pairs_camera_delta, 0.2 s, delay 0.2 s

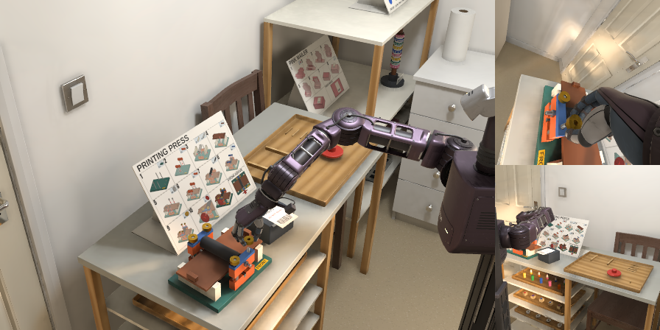R 4 203 1530, 0 84 55, -95 18 -27, 21, tips 12 22 104, 20 55 105, 5 56 105, -9 36 47, -18 35 43. Base. Camera 1153, 0 -84 -55

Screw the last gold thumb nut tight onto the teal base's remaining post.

position x=-2 y=+6 z=+1 rotation rx=+0.2 ry=-0.3 rz=+0.0 grip=-15 thumb thumb_x=+2 thumb_y=+15 thumb_z=-4 index index_x=-1 index_y=-9 index_z=-2 middle middle_x=+0 middle_y=-6 middle_z=-2 ring ring_x=+0 ring_y=+0 ring_z=+0 little little_x=+0 little_y=+0 little_z=+0 | base forward=+0 left=+0 turn_left=+0.0
